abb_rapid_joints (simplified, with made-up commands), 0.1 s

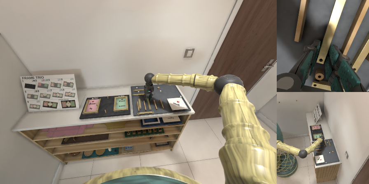R joints 89 40 74 88 90 73 50, 824 -207 26, -1 1 -100, 3 100 1, 23. Torso joints 711. Base. Head -9 40. Camera 134 -13 719, 75 -11 -65, -15 -99 0
MoveAbsJ [89.2,39.8,74.1,88.0,90.5,73.5,50.0], v10, fine, tool0;
g_MoveTo 23.1;
Set_torso [711.2];
Set_base [0.0,0.0,0.0];
Set_head [-8.5,40.4];

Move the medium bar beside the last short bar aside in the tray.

MoveAbsJ [89.3,40.0,74.1,88.2,90.4,73.5,50.1], v10, fine, tool0;
g_MoveTo 27.4;
Set_head [-8.4,40.4];
